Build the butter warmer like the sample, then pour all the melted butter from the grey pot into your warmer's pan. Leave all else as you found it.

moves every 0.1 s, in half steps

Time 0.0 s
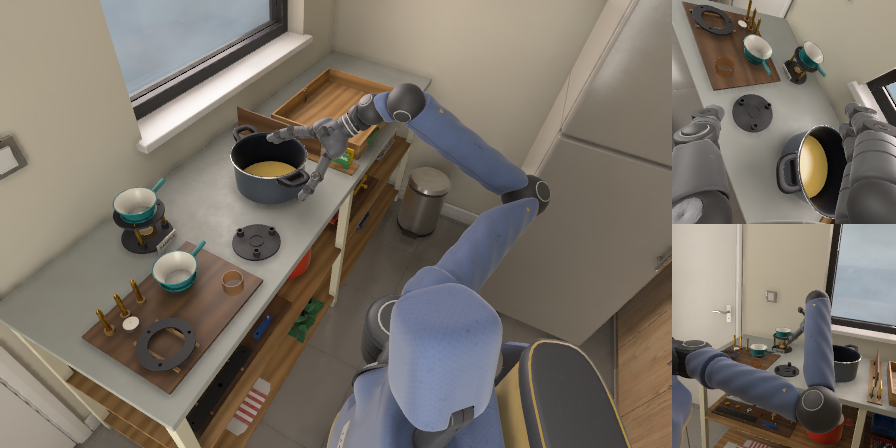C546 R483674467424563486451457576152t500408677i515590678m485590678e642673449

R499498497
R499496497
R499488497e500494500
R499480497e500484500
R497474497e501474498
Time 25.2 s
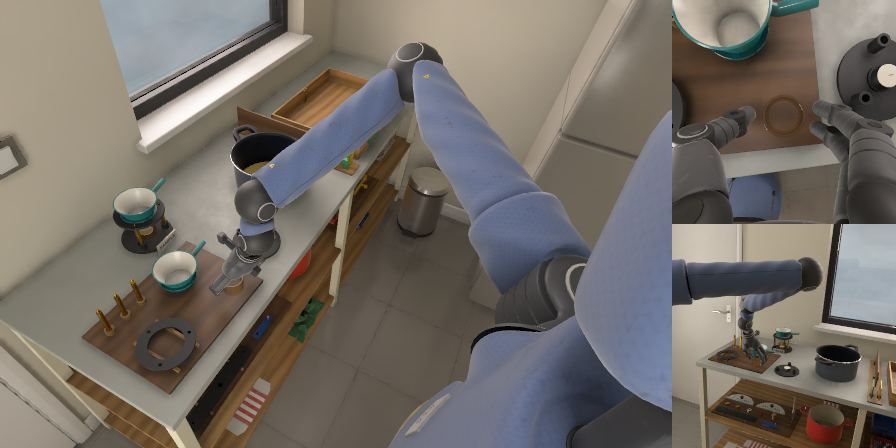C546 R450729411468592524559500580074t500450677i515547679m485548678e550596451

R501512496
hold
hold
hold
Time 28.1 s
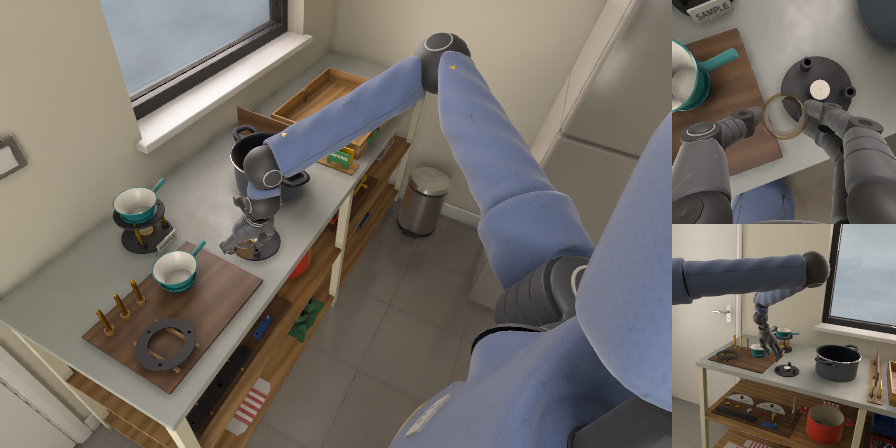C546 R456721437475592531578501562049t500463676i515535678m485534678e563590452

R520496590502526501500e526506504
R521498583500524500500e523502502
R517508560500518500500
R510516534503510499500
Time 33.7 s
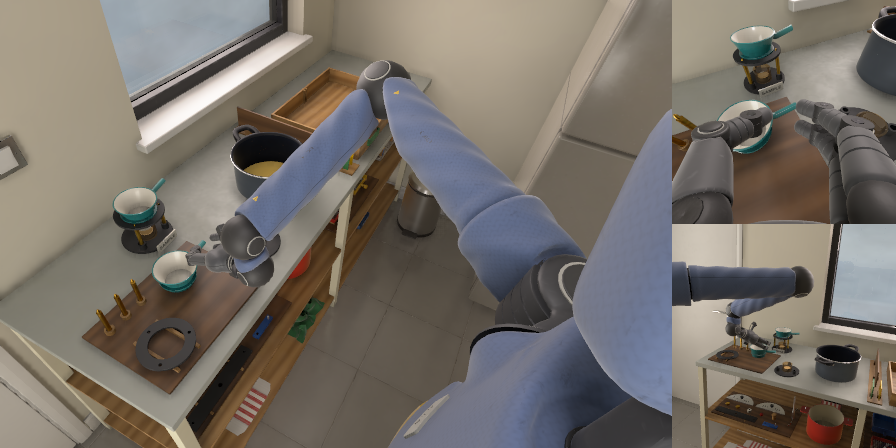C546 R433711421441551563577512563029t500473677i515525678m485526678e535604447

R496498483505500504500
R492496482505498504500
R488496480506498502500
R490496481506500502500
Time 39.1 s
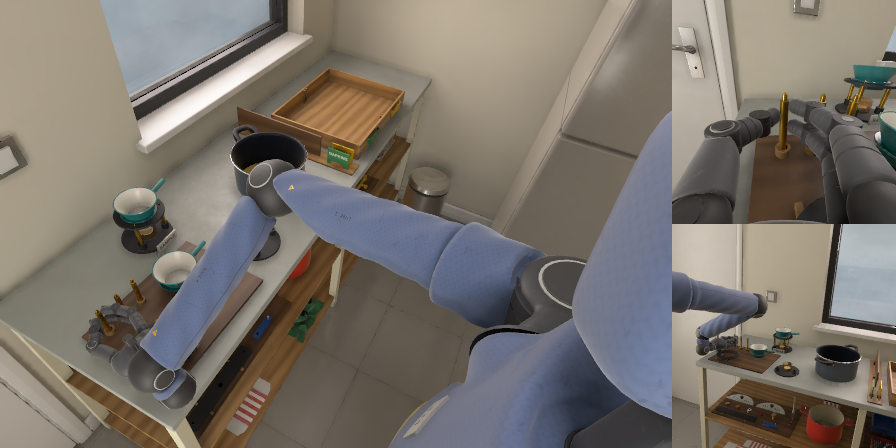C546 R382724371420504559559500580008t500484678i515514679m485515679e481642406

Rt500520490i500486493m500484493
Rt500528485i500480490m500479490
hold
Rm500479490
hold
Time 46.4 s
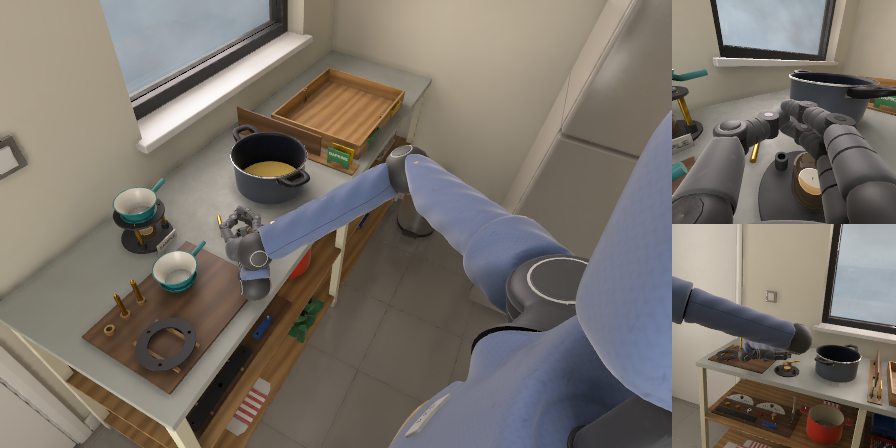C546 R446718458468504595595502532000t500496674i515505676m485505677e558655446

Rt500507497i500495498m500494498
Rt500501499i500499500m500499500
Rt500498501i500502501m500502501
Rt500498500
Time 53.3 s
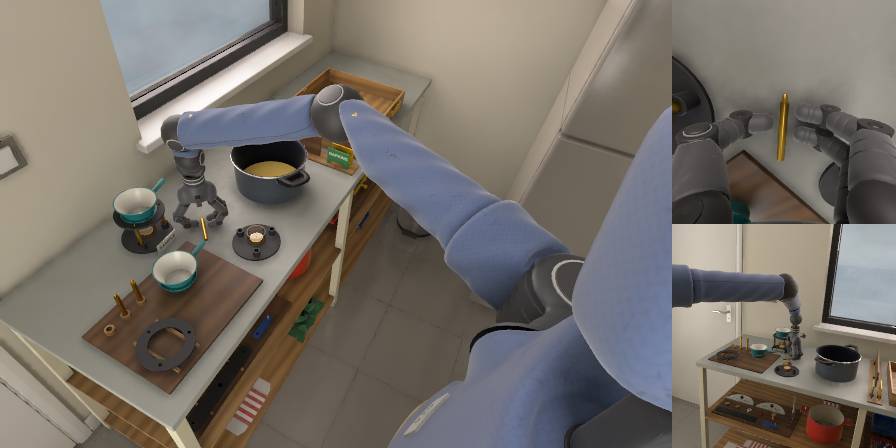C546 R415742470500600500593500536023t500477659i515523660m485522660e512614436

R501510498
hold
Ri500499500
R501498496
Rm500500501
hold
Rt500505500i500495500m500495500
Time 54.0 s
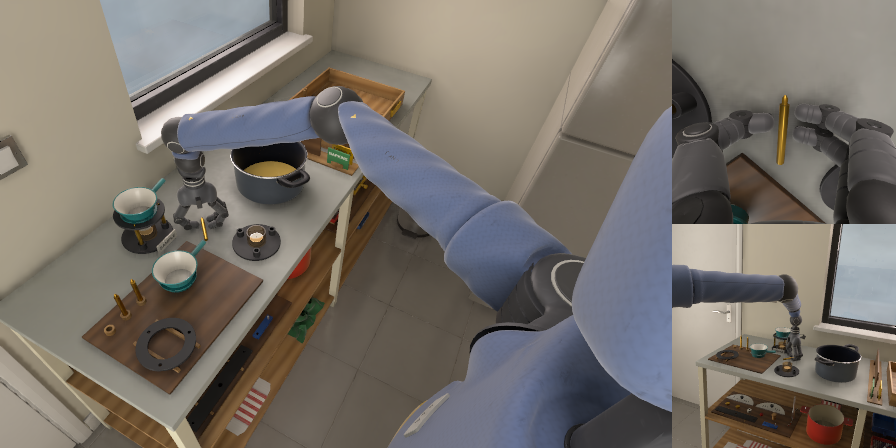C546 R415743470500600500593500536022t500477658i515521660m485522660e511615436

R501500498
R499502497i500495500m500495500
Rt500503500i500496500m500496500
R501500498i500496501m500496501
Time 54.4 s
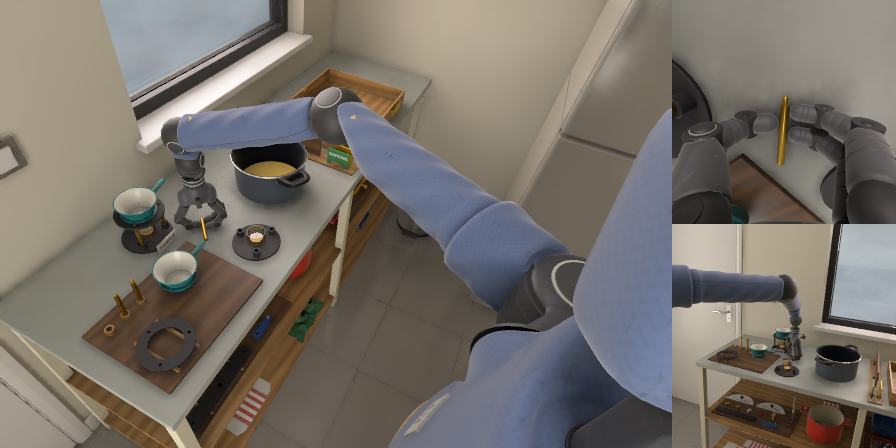C546 R415743470500600500593500536011t500482658i515515659m485516659e511615435

Rt500503501i500496501m500496501
Rt500503501i500496501m500496501
Rt500498500i500501500m500496500
Rt500501499i500498499m500499499
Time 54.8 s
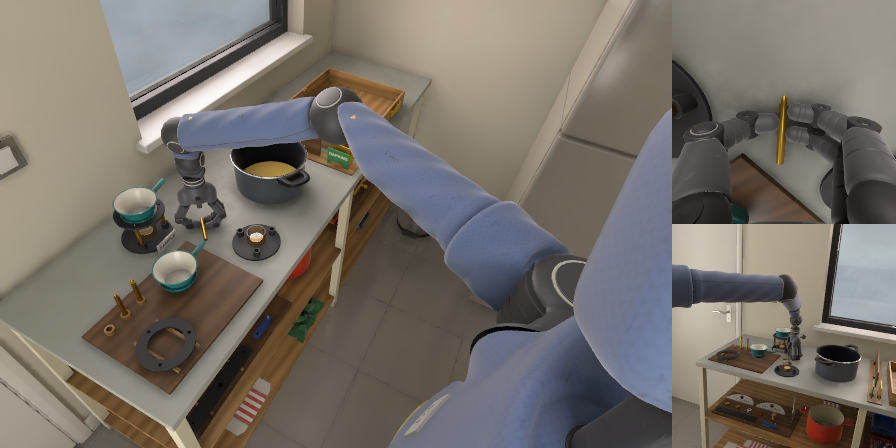C546 R415743470500600500593500536008t500483659i515513660m485513660e511615435

R501498496t500506496i500495497m500496497
R501490496t500511494i500492496m500494496
R503482497i500492496m500493496
R503478497t500509495i500492496m500493497
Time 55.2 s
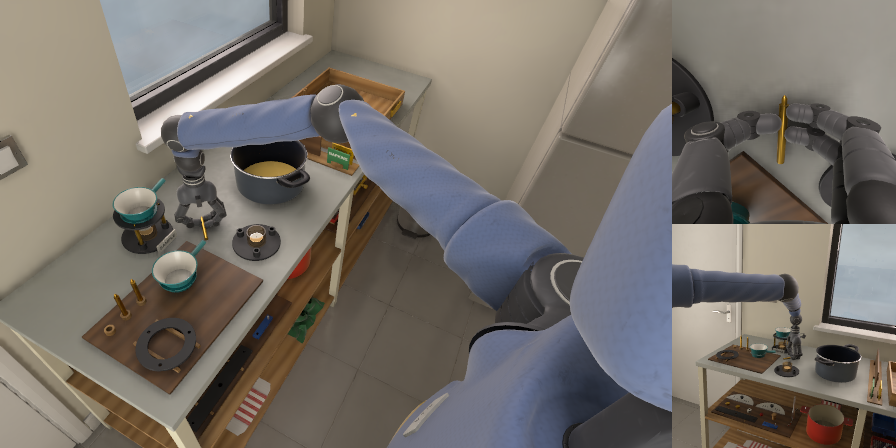C546 R415742470500600501593500536004t500485657i515512659m485512659e512614436

R503474497t500510495i500491496m500492497
R503470497
R503474497t500511494m500491496
Ri500490495
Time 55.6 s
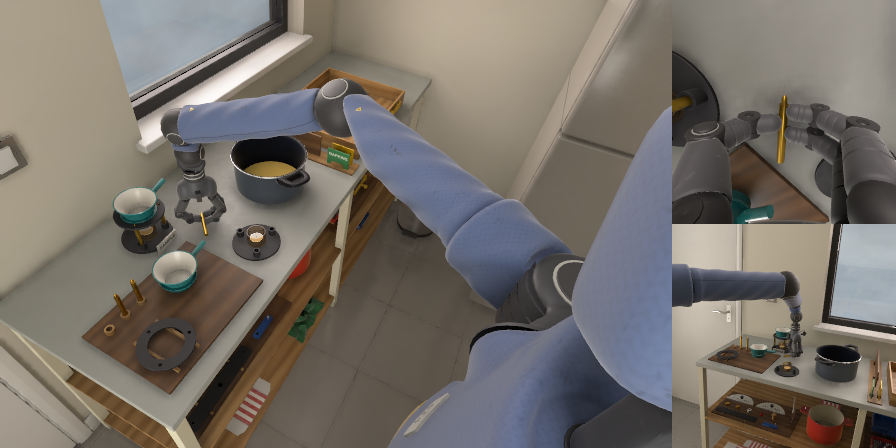C546 R415737470500600501593500536004t500485658i515512660m485512660e513611437

hold
hold
R509488495509500504500
R517478490520500508500
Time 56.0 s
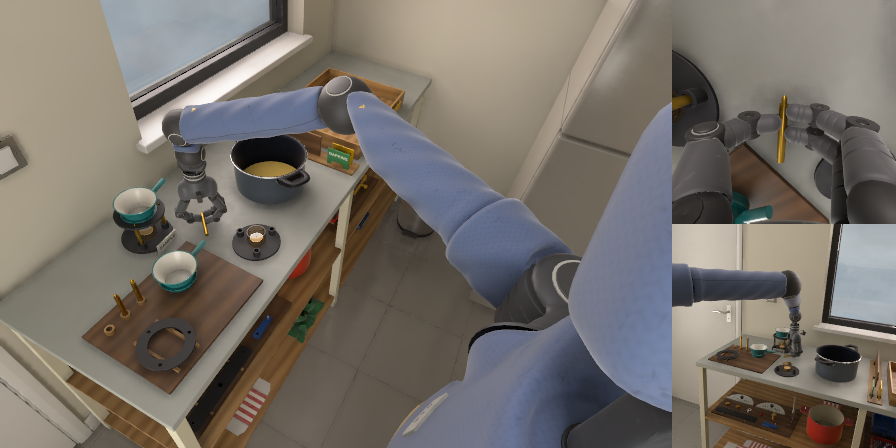C546 R416736470498600506593500536003t500485658i515511660m485512660e516610438

R522470487530498512500
R523470485533498515500
R524470484533498515500
R523470485533498515500
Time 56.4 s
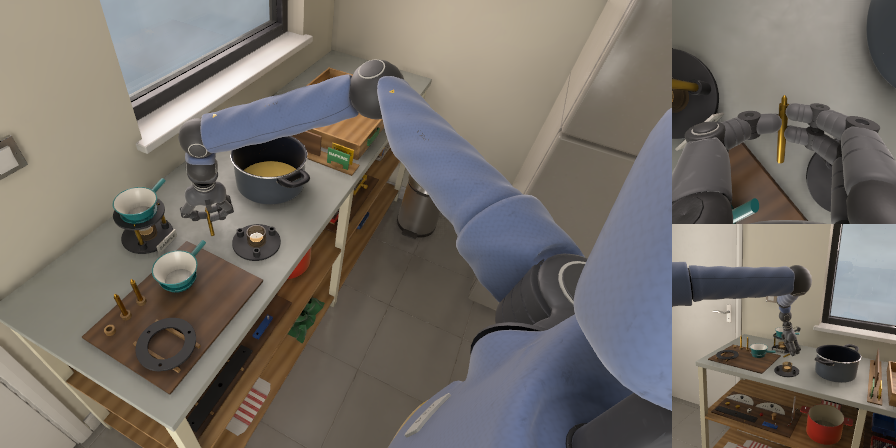C546 R421730468486595529593501538003t500485658i515511660m485512660e531603445

R521468485533498515500
R526472484533498515500
R525472486535498514500e528486507
R525472486535498514500
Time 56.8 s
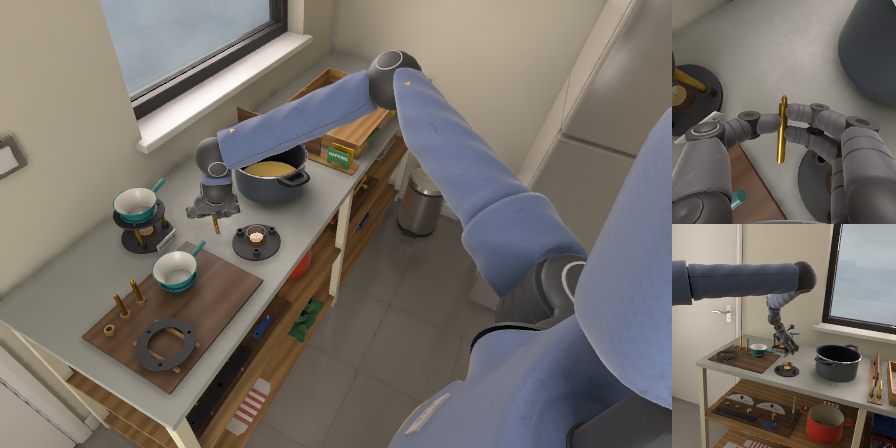C546 R426724467475582552592503540003t500485658i515511660m485512660e539599448

R525474486533498513500
R527478487533498513500
R525478486535498516500
R525482486535498516500e511528504
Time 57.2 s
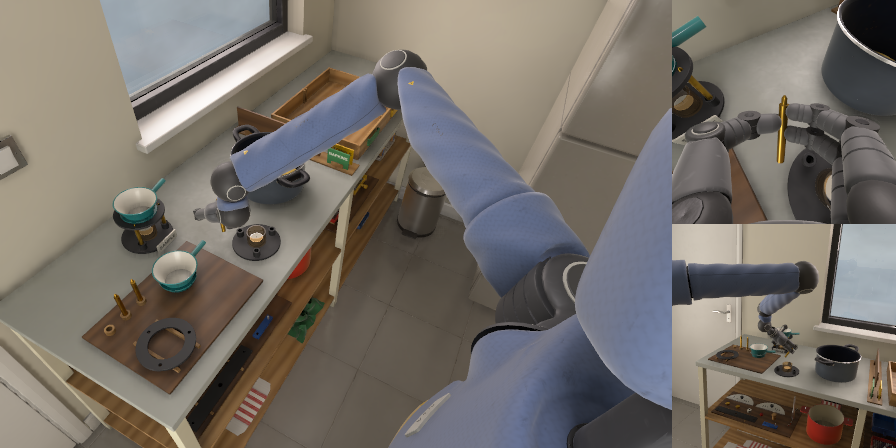C546 R432719465465563570590503542003t500485658i515511660m485512660e542599449

R527484487535498514500e519552507
R529486486535498514500
R529486488535498514500
R527488485535498514500
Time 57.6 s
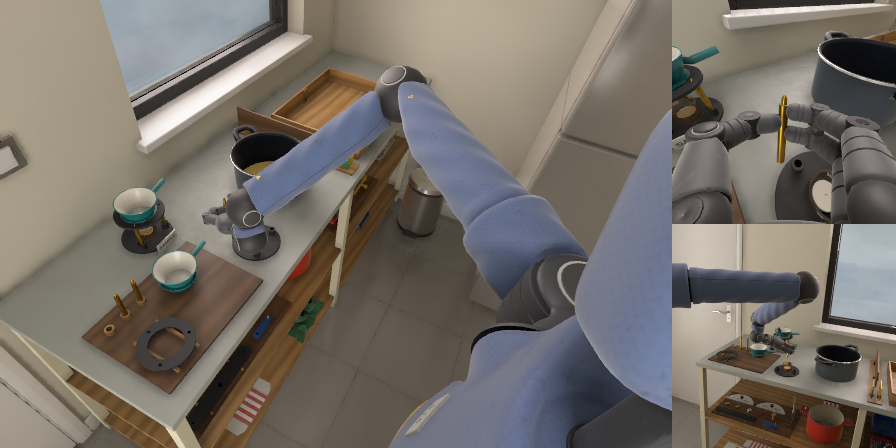C546 R437715463457539582589502545003t500485658i515511660m485512660e545607450

R527490485536498517500
R529492486536500517500
R529494488535500514500e491554496
R528496489533498513500e480542492
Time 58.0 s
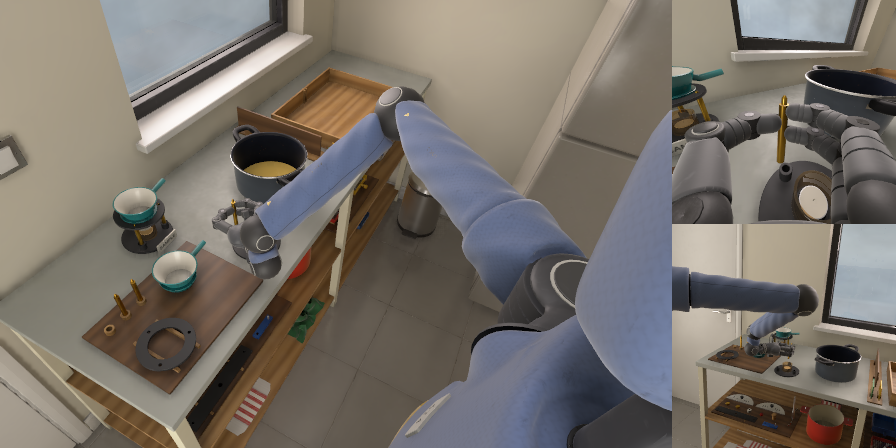C546 R444713461453512588588501547003t500485658i515511660m485512660e547619450

R517504490528498511500e469528490
R512516492519500507500e473526492
R506512496509500504500
R503502497
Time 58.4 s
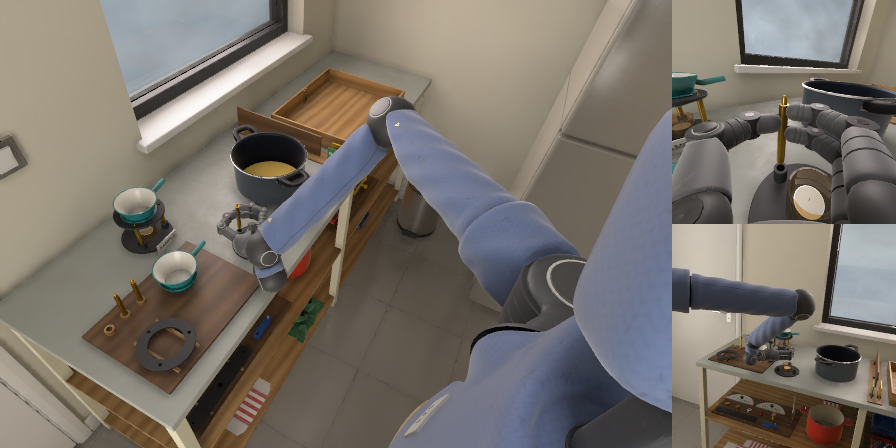C546 R446715460452500588588500548003t500485658i515511660m485512660e543625449

hold
R501498496
hold
R501506496
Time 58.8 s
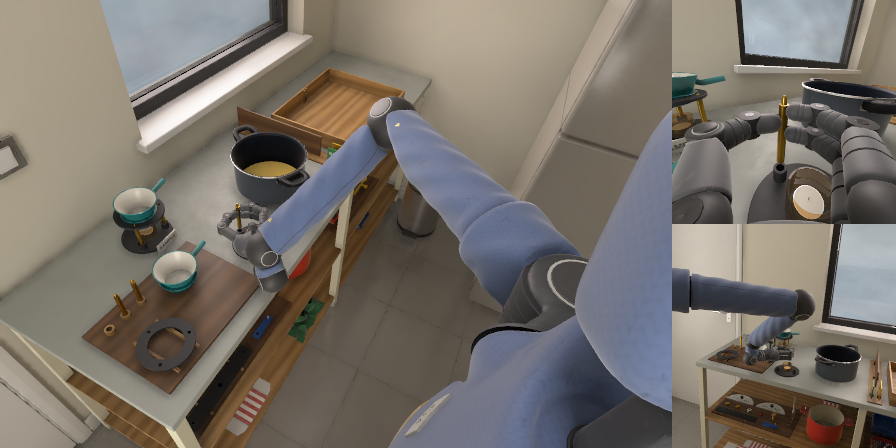C546 R446716460452500588588500548003t500485658i515511660m485512660e543625449

R504514495
R502514494
R501508496
R501502498
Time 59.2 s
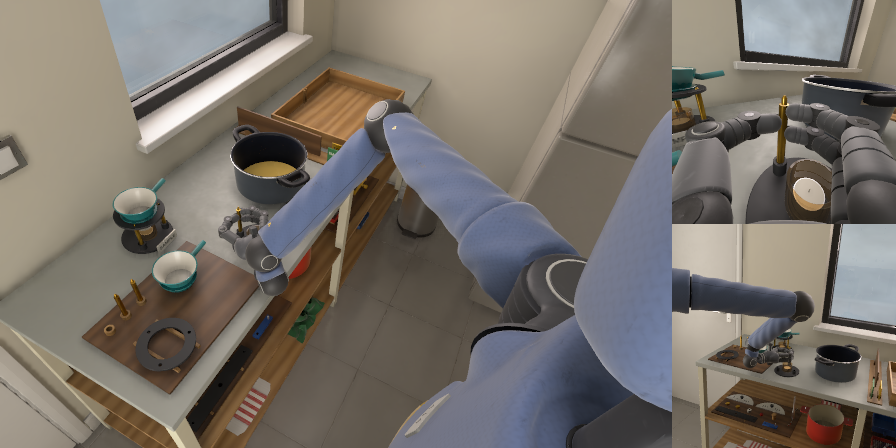C546 R446719460452500588588500548003t500485658i515511660m485512660e542626448

R500500500
R498500499
R498502499
R498502499
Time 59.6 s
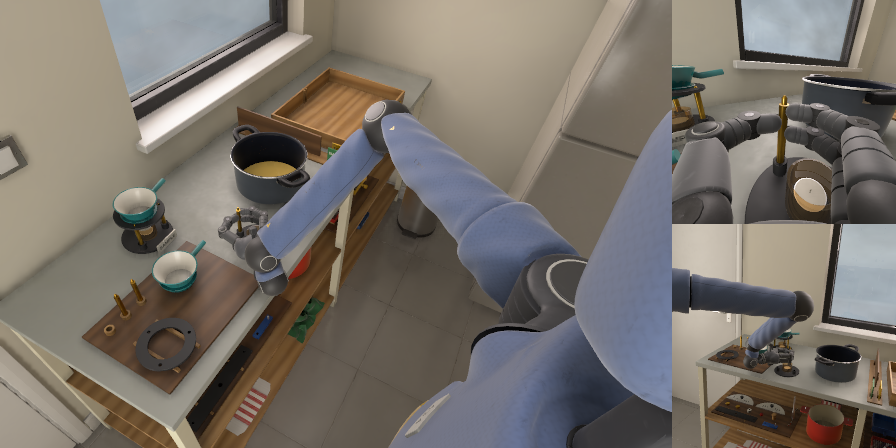C546 R446720461452499588588500548003t500485658i515511660m485512660e541626448

R500500500
R501500498
hold
R500498494
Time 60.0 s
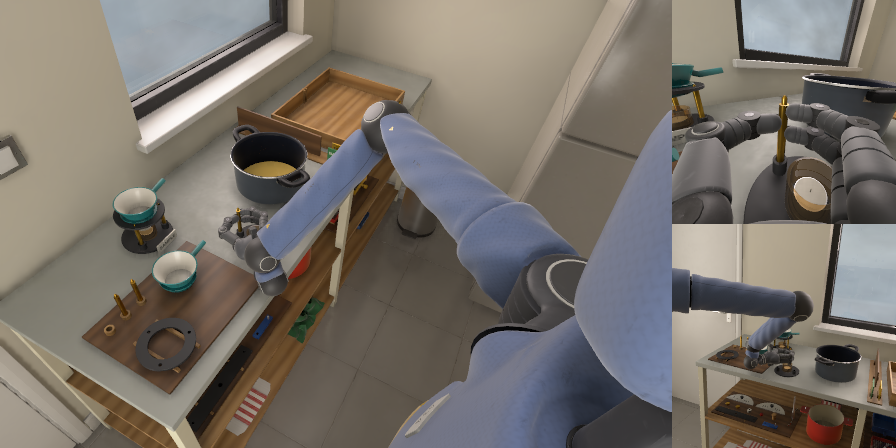C546 R446720461452500588588500548003t500485658i515511660m485512660e540627448

hold
hold
hold
R501510496
R501524496
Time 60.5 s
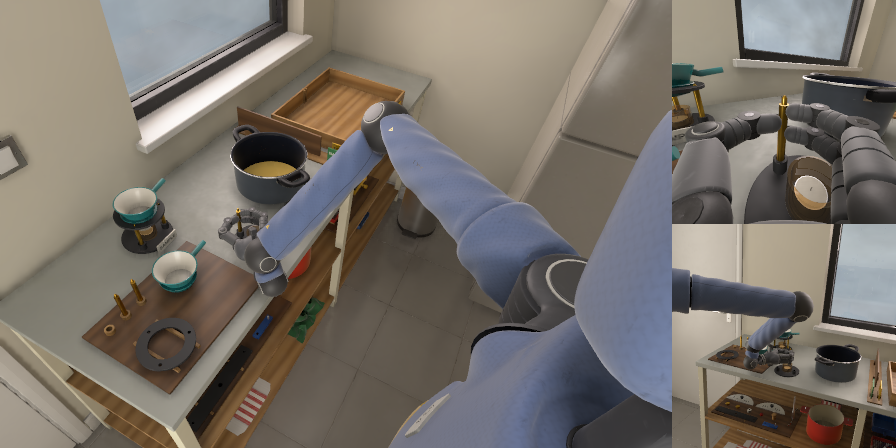C546 R446722461452500588588500548003t500485658i515511660m485512660e540628447

R501518496
hold
hold
R501496496499500502500t500508496i500492496m500493496
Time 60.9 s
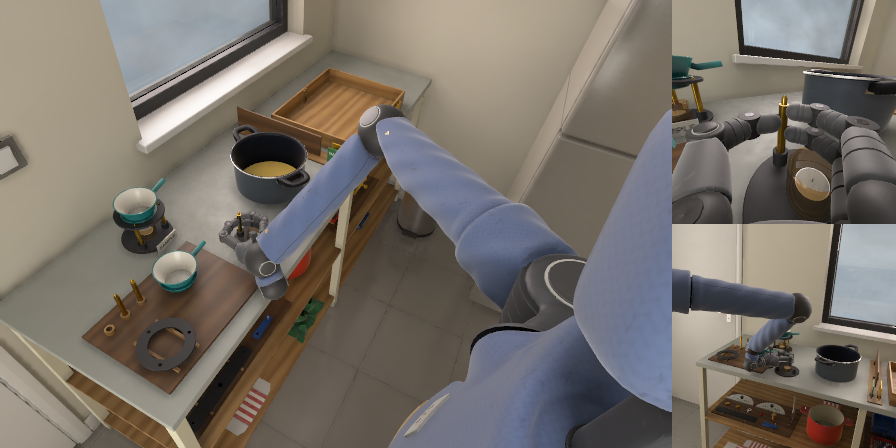C546 R446724461452500588588500548003t500485658i515511660m485511660e538629447

Rt500503499i500497499m500498499
Rt500499500i500501500m500501500
Rt500498500i500502500m500502500
Rt500496500i500504500m500504500
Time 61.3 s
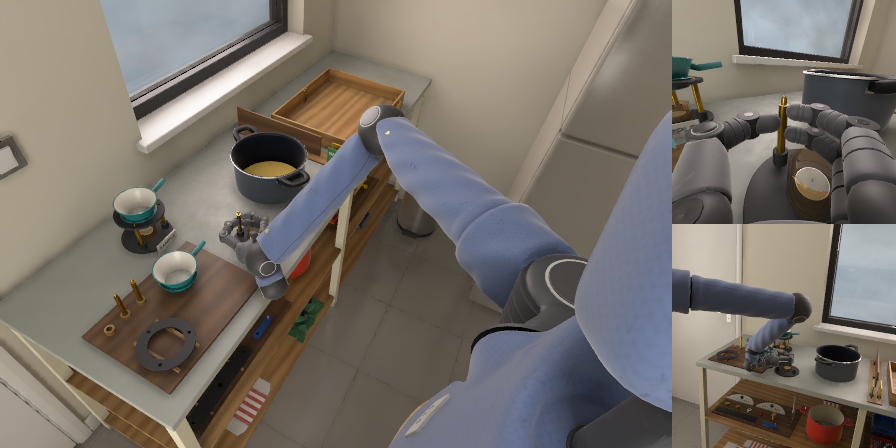C546 R446724461452500588588501548005t500484659i515512660m485512660e538629447

Rt500495500i500505500m500505500
Rt500493500i500509500m500511500
Rm500511500
Rm500510500
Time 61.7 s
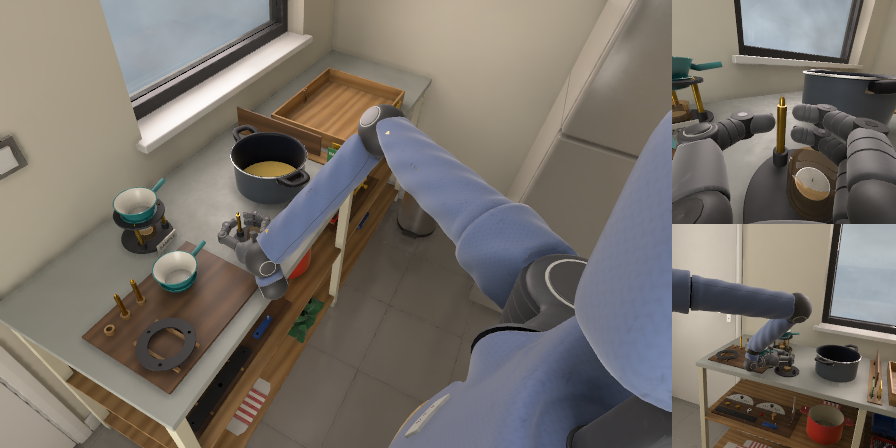C546 R446724461452500588588501548021t500477659i515520660m485522660e538629447

Rm500504500
R500496494m500499500
R507488481m500497500
R515476467503500499500m500497500
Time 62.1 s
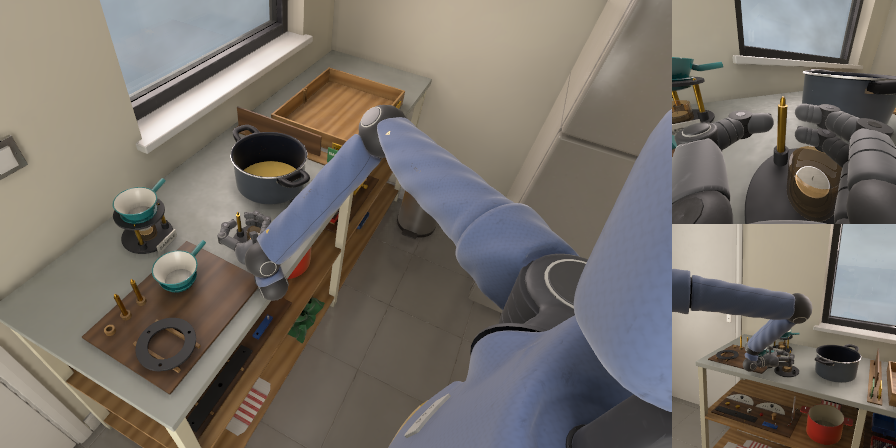C546 R447724459452500588588501548025t500476659i515522660m485524660e540630447

R515464463
R507458466
R498458471
R497466481
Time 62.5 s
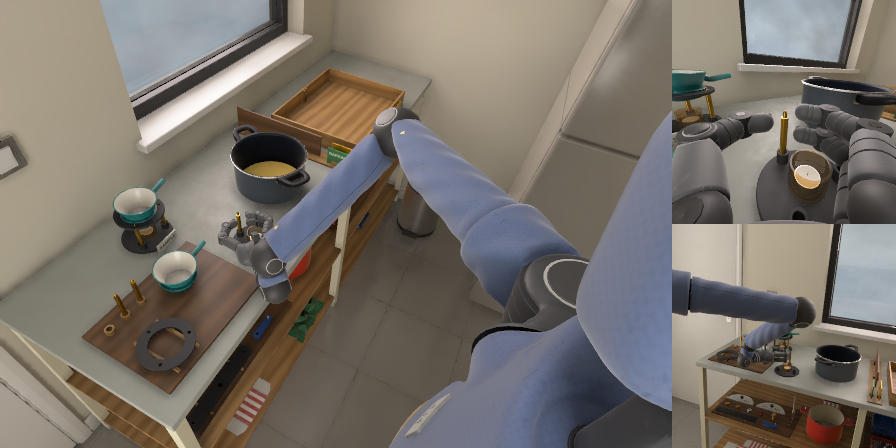C546 R448716453452500588588500548024t500476659i515522660m485523660e548631449

R495478490
hold
R501496496
hold
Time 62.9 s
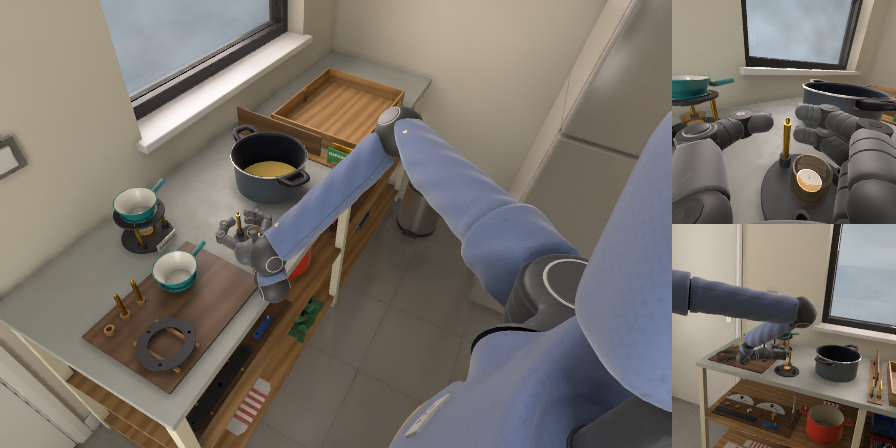C546 R448713452452499588588500548024t500476659i515522660m485523660e549631450

hold
hold
Rt500498503i500503503m500503503
Rt500485513i500517513m500517513
Rt500463520i500542520m500541520
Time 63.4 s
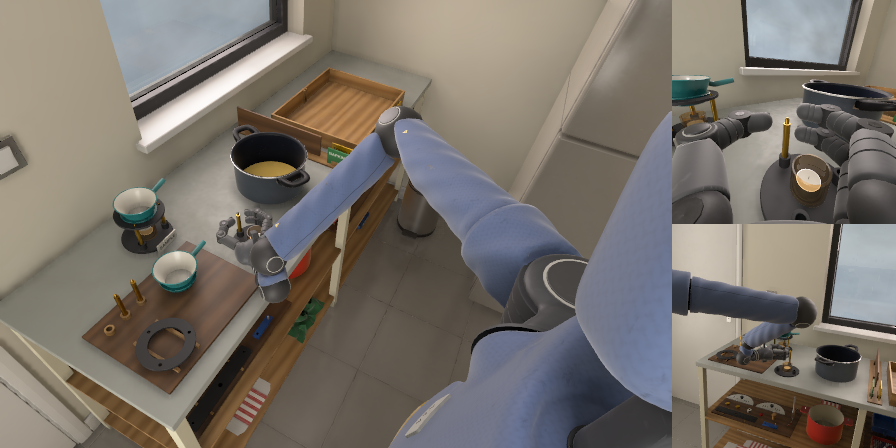C546 R448713452452499588588500548033t500472664i515527665m485528665e549631450

Rt500446515i500555514m500554515
Rt500449504i500548504m500548504
Rt500472499
Rt500486497i500512498m500513498
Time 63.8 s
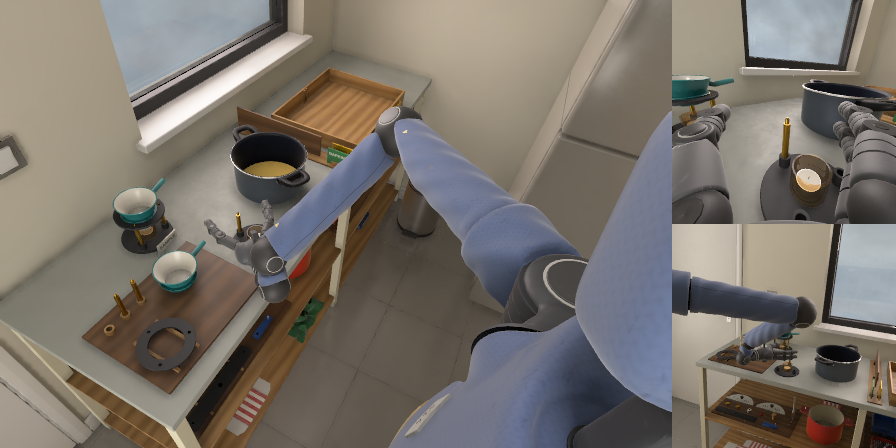C546 R448713452452499588588500548151t500413678i515586679m485586679e549631450

hold
hold
R484490474500496500500t500508500i500492500m500491500
R469484453498494499500t500512500i500488500m500487500
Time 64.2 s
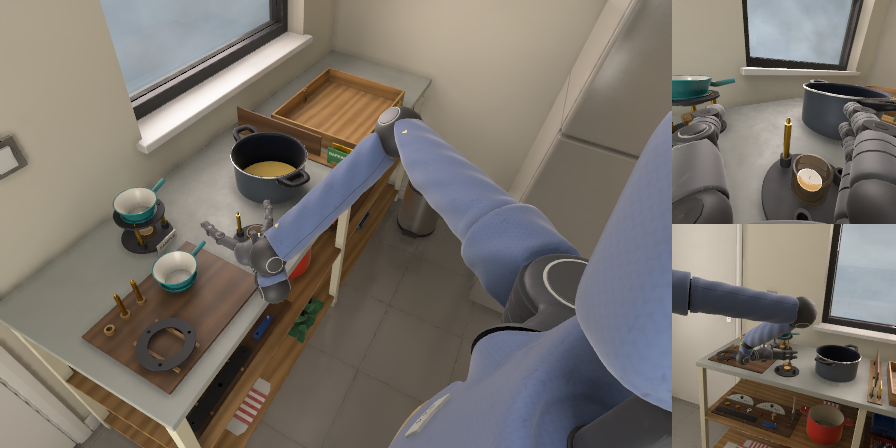C546 R447713450451499587587500549152t500411677i515588679m485588679e548631449

R460480443498492499500t500511499i500490499m500490499e466496493
R458480438500490500500t500508499i500490499m500491499
R457480436500490500500t500506499i500490499m500490499
R458482438500490500500t500506500i500489500m500489500
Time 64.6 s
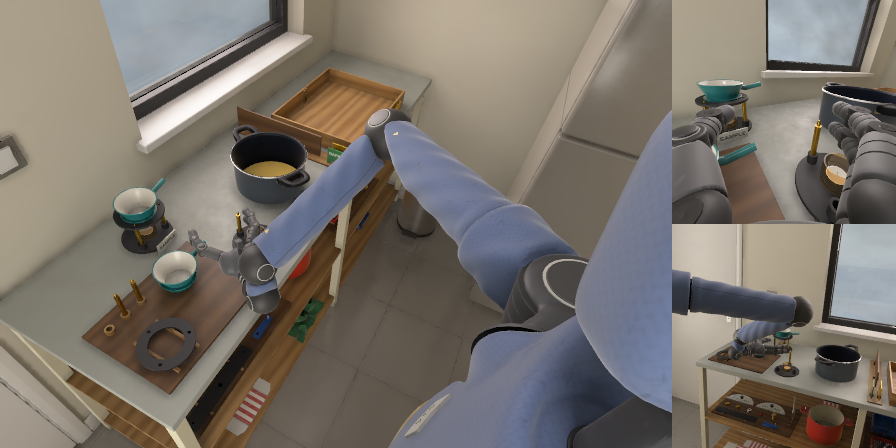C546 R438709437446500584584500554126t500424677i515572678m485573678e542632447

R458484438500490500500t500506500i500488500m500488500
R458484438500490500500t500507500i500487500m500488500
R458488436500488500500t500508500i500488500m500488500
R458488436500488500500t500508500i500488500m500488500e448492484
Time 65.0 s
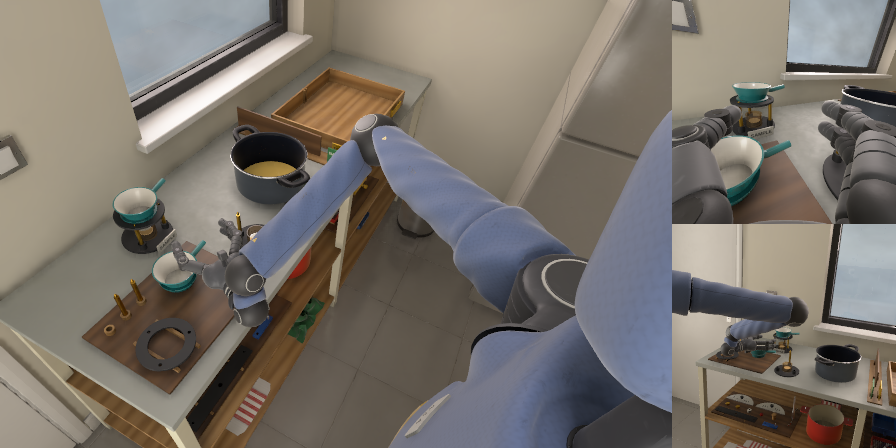C546 R429707424439501579579501561103t500432677i515557678m485558678e534634444

R456490437501490498500t500509500i500488500m500488500e449496482
R456494437501490498500t500509500i500488500m500488500e448500479
R456496437500490500500t500510500i500488500m500488500e447500477
R456496437498490499500t500510500i500488500m500488500e449500478
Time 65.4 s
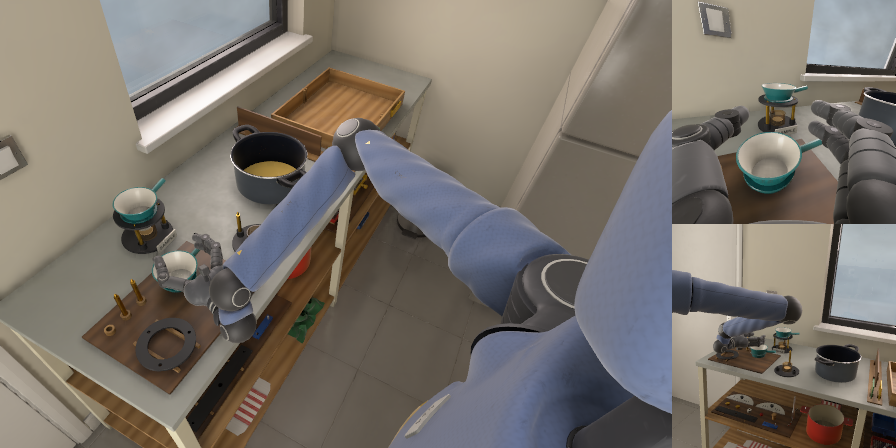C546 R419706410434501575575500566078t500443677i515543678m485544678e523635439

R457496436498490499500t500510500i500488500m500488500e449498476
R458498436500490500500t500512500i500488500m500488500
R458500436500490500500t500512500i500490500m500489500
R458504438500490500500t500512500i500495500m500495500
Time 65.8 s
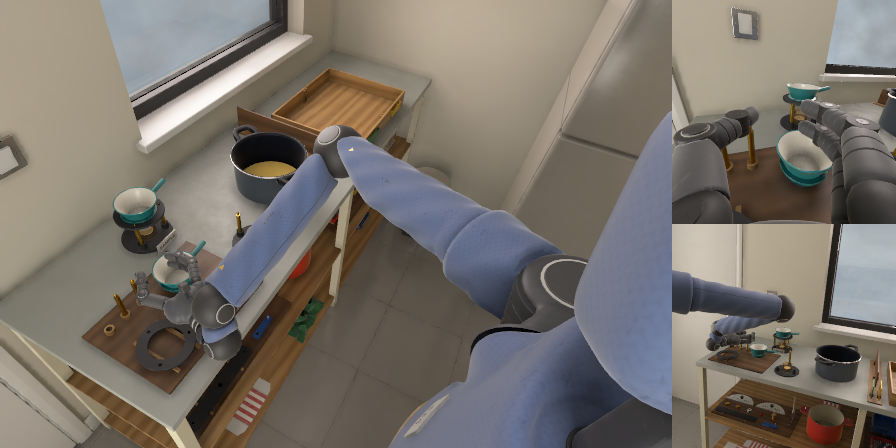C546 R409706396428502570570500572049t500457677i515529678m485530678e513637434

R459516441500488500500t500512500i500497500m500496500
R462528444499488497500t500512500i500498500
R465538447499490497500t500503499i500495499m500495499
R469546453498490499500t500502500i500499500m500499500
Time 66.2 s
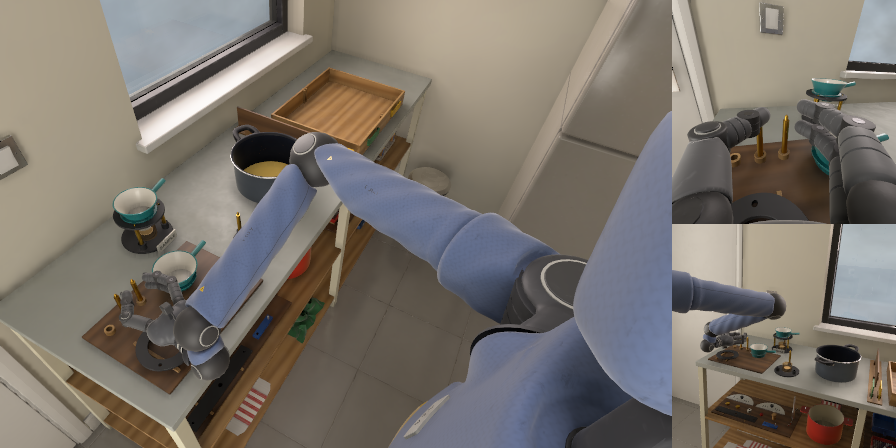C546 R401712384423503564564500577032t500470676i515525678m485525678e500637425

R475544460498490499500t500504499i500498499m500497499
R480536469501492498500t500512497i500494498m500493498
R488520480t500501500i500501500m500501500
Rt500498501i500503501
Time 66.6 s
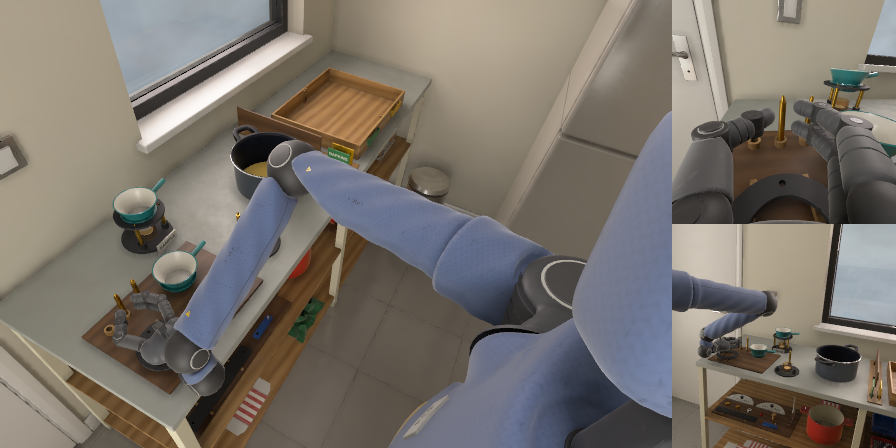C546 R396721377420503559559500580022t500477675i515521677m485521677e490637417

Rt500496502
hold
R496500499
R479508511
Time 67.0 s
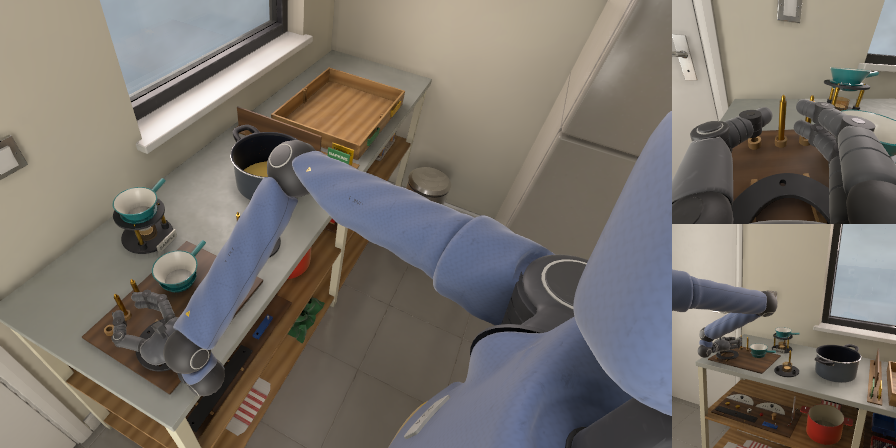C546 R396721378420503559559500580030t500473677i515525678m485525678e490637417

R463514524
R463510524
R474506518
R488502508
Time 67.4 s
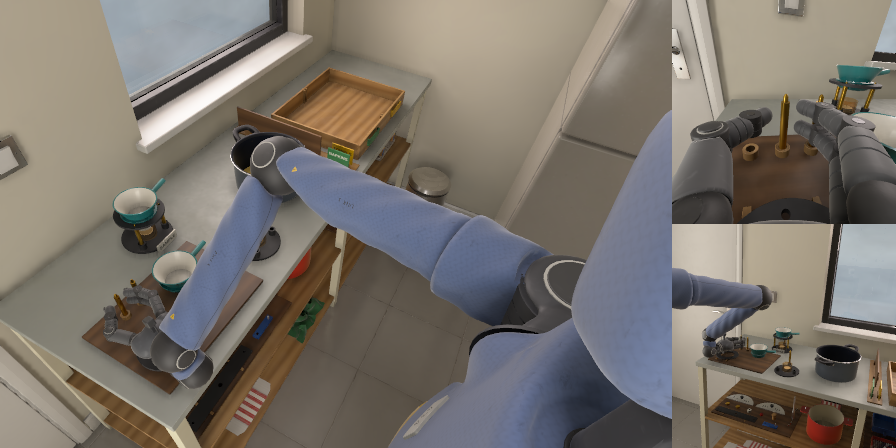C546 R388724383420503559559500581030t500473677i515525678m485525678e482631411

hold
hold
R501498498
Rt500504500i500496500m500497500
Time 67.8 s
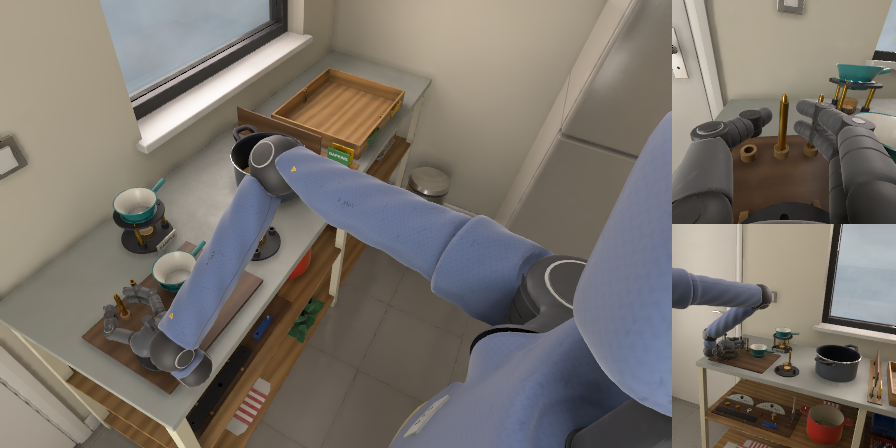C546 R388724383420503559560500580030t500473677i515525678m485525678e482630411

Rt500505500m500496500
Rt500505500i500496500
Rt500505500i500496500m500496500
Rt500505500i500496500m500496500
